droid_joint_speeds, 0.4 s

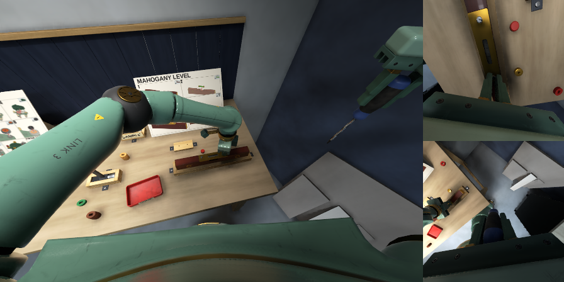R joints 131 77 -101 119 164 -141 -64, 334 -373 432, 0 -2 -100, -30 -95 2, 29. L joints 86 -12 -122 62 118 -70 167, 434 -84 84, 0 -1 -100, 96 -28 0, 8. Torso joints 440. Base. Head -4 54. Camera 108 -5 628, 58 -4 -81, -6 -100 0

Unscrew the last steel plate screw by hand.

[0.00, 0.00, 0.00, 0.00, 0.00, 0.00, 0.00, 1.00, -0.13, 0.07, 0.23, 0.00, -0.20, -0.19, -1.46, 0.79, 0.000, 0.000, 0.000, 0.000, 0.00, 0.00]
